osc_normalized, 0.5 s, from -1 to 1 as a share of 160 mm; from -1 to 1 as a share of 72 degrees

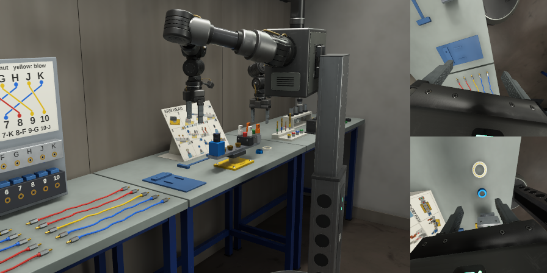R 332 -378 179, 0 0 -100, -100 7 0, 72. L 390 299 302, 0 0 -100, -76 65 0, 110. Base. Camera -407 1847 613, 43 -88 -22, -90 -43 -1

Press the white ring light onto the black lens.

[-0.141, -0.338, -0.619, 0.000, 0.000, 0.000, -0.32, 0.000, 0.000, 0.000, 0.000, 0.000, 0.000, -1.00, 0.000, 0.000, 0.000]
